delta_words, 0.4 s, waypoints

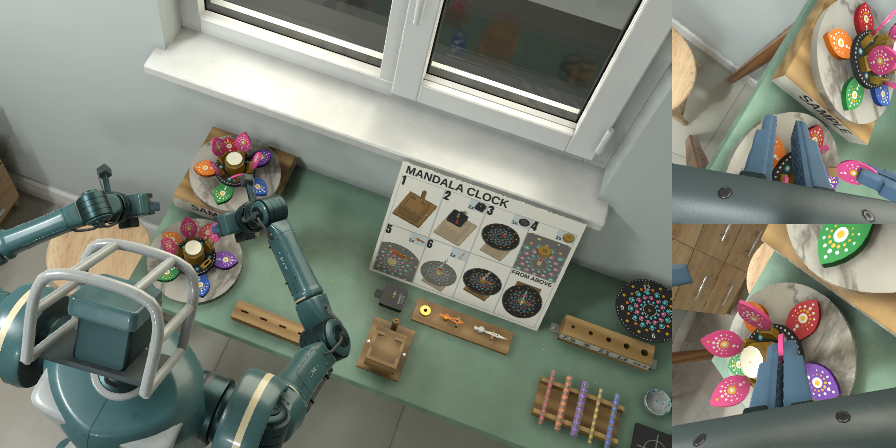R -162 1653 922, -58 79 22, 76 42 49, 3. L -319 1636 962, 39 78 49, 91 -42 -4, 16. Base. Camera 1759, 6 87 50, 100 -7 0

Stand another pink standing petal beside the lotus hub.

R left 2 down 5 near 2 tipaway 0 close 3 L right 0 tipaway 0 B500500500
